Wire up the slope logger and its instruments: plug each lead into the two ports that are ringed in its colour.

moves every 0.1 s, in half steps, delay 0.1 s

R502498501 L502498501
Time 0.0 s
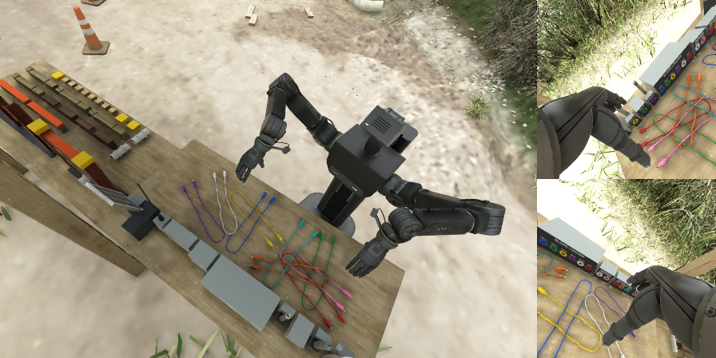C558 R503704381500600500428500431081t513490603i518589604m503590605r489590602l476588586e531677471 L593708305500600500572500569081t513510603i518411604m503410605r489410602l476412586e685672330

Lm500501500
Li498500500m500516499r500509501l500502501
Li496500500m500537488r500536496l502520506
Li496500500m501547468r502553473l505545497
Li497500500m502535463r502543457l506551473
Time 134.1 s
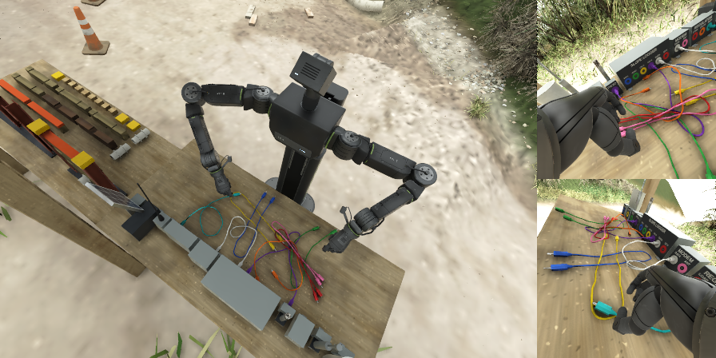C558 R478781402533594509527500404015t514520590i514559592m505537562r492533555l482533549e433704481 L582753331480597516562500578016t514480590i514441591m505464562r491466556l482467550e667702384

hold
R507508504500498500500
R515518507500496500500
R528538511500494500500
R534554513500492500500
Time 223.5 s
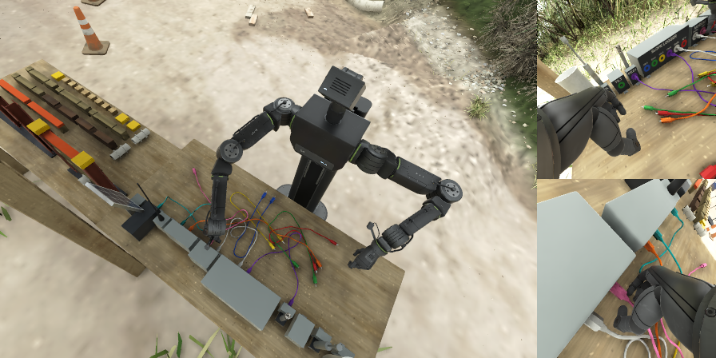C558 R465788342533593484422537551009t514524590i515553592m505536562r492534555l482532550e478707406 L606753316480597516562500579016t514480590i514441591m505463562r492466555l482467550e691706371

Rt500503500i500495500
Ri500495500
Rt500502500i500495500
Rt500502500i501495500
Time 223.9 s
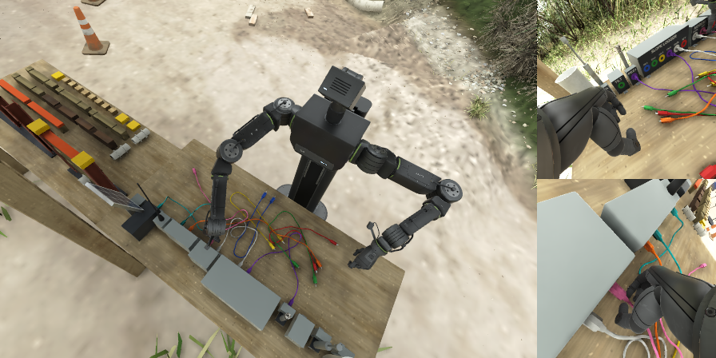C558 R464787342533593484422537551002t514527590i515548592m505536562r492534555l482532550e478707407 L606753316480597516562500579016t514480590i514441591m505463562r492466555l482467550e691706371

Rt500503500i501495499
Rt500504500i500499500
Rt500500499i500498499
Rt501507496i501492495m500500499r500500499l501501499
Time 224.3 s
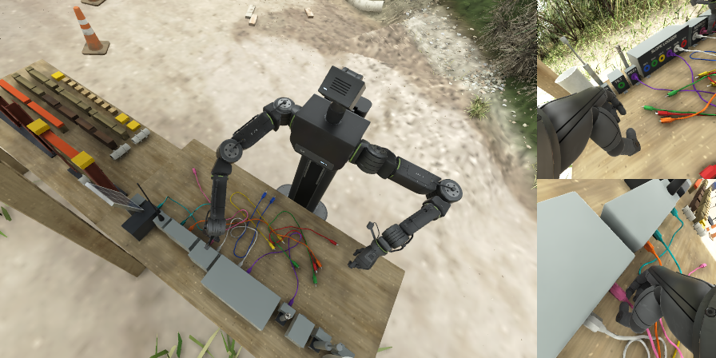C558 R464788342533593484422537551000t514529591i516546593m505536562r492534555l482532550e478707407 L606753316480597516562500579016t514480590i514441591m505463562r492466555l482467550e691706371

Rt502513493i503486491m500500497r500500497l501500498
Rt503517490i504484488l501500498
R499498502m500500497l501500498
Rt502515491m500500497r500500498l501500498
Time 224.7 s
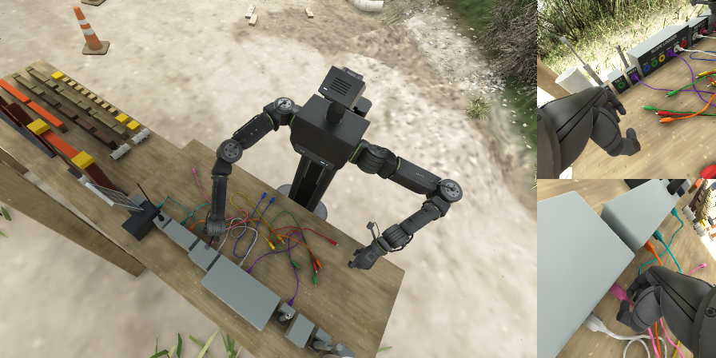C558 R464788342533593484422537551000t515531589i516543591m505536559r492534553l482533548e478707407 L606753316480597516562500579016t514480590i514441591m505463562r492466555l482467550e691706371

Rr500500498
Rt502515492i503485490m500500497r500500498l500500498
Rr500500498l500500498
Rm500500498r500500498
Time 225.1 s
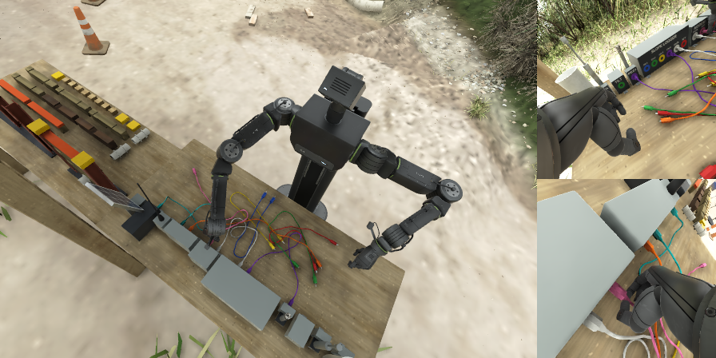C558 R464788342533593484422537551000t515531589i516544591m505536556r492534551l483533546e478707406 L606753316480597516562500579016t514480590i514441591m505463562r492466555l482467550e691706371

R497498500m500501498r500500498l500501498
R497498497i503484489r500501498
R495496496
R494496495m500501499l500501499
R491494495t503515492i503486489r500501499
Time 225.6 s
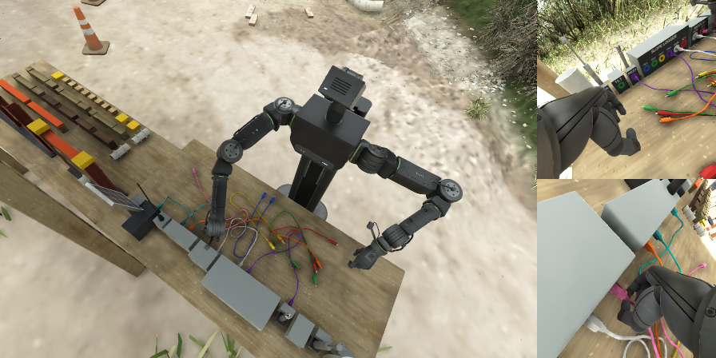C558 R464788342533593484423537551000t514533589i517540591m505537553r492534548l482534544e479708406 L606753316480597516562500579016t514480590i514441591m505463562r492466555l482467550e691706371

R490494494
R488494492
R485494490t504515490i504485487r499501499
R484494488
